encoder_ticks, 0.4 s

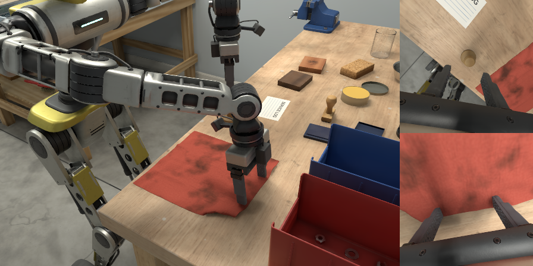R joints 89 2 -107 38 -82 72 -144, 622 -70 15, 15 0 -99, 0 100 0, 90. L joints 109 45 -105 109 -81 80 -84, 431 165 120, 8 -3 -100, 55 -83 7, 55. Torso joints 412. Camera 850 -600 569, -46 67 -58, 84 55 -3
3059,2073,829,2482,1113,2865,413,90,3286,2555,852,3292,1127,2962,1094,55,412

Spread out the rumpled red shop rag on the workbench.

3110,2104,825,2534,1122,2920,695,72,3286,2554,852,3292,1127,2962,1094,55,412
